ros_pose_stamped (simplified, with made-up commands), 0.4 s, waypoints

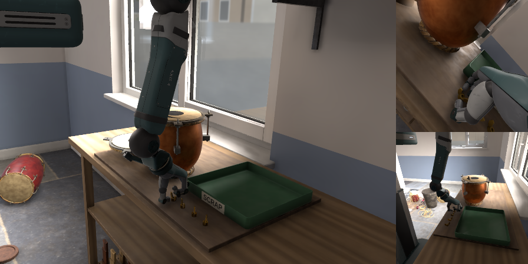R 420 83 790, 0 0 -100, 98 19 0, 15, tips 17 26 107, 17 68 107, 6 44 74. Camera -34 -671 1274, 55 78 -30, 82 -57 4
pose: {position: {x: 0.4200, y: 0.0828, z: 0.7905}, orientation: {x: 0.637, y: 0.771, z: -0.002, w: 0.001}}
gripper: {position: 0.0146}
thumb: {thumb_x: 0.0172, thumb_y: 0.0263, thumb_z: 0.1067}
index: {index_x: 0.0173, index_y: 0.0680, index_z: 0.1072}
middle: {middle_x: 0.0065, middle_y: 0.0437, middle_z: 0.0739}

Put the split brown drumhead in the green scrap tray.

pose: {position: {x: 0.4030, y: 0.0803, z: 0.8896}, orientation: {x: 0.756, y: 0.640, z: 0.112, w: -0.073}}
gripper: {position: 0.0145}
thumb: {thumb_x: 0.0172, thumb_y: 0.0264, thumb_z: 0.1066}
index: {index_x: 0.0173, index_y: 0.0680, index_z: 0.1071}
middle: {middle_x: 0.0065, middle_y: 0.0437, middle_z: 0.0740}
